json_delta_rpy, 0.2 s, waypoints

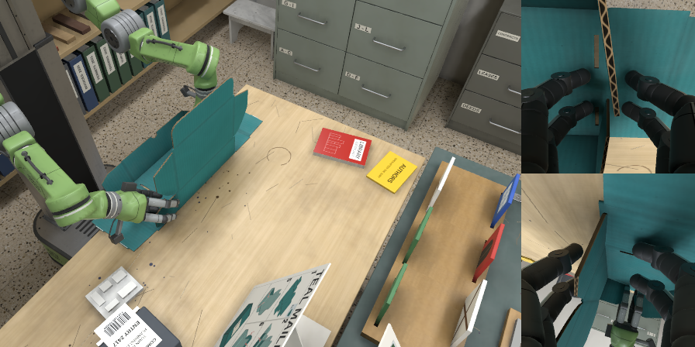R 586 -136 38, 25 70 -67, -95 4 -31, 47, tips 19 -31 147, 18 31 146, -18 31 146, -18 -31 146. L 534 144 24, 4 0 -100, 4 100 0, 33, tips 18 24 147, 18 -25 148, -18 -23 146, -18 23 146. Base. Camera 1109 -557 934, -32 55 -77, 85 52 1

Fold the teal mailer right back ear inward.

{"right": {"position": {"x": -1.5, "y": 0.2, "z": -7.0}, "rotation": {"roll": -0.2, "pitch": 0.0, "yaw": 0.2}, "grip": 0.44, "thumb": {"thumb_x": 0.0, "thumb_y": -0.3, "thumb_z": 0.0}, "index": {"index_x": 0.0, "index_y": 8.2, "index_z": 1.3}, "middle": {"middle_x": 0.0, "middle_y": 0.5, "middle_z": 0.4}, "ring": {"ring_x": 0.0, "ring_y": 2.9, "ring_z": -0.4}}, "left": {"position": {"x": 0.0, "y": 1.6, "z": 12.3}, "rotation": {"roll": 0.0, "pitch": 0.1, "yaw": -0.5}, "grip": 0.16, "thumb": {"thumb_x": 1.0, "thumb_y": -6.0, "thumb_z": 0.0}, "index": {"index_x": 0.0, "index_y": 6.3, "index_z": -0.6}, "middle": {"middle_x": 0.0, "middle_y": 3.8, "middle_z": 0.0}, "ring": {"ring_x": 0.0, "ring_y": -3.8, "ring_z": 0.0}}, "base": {"forward": 0.0, "left": -0.1, "turn_left": 0.0}}
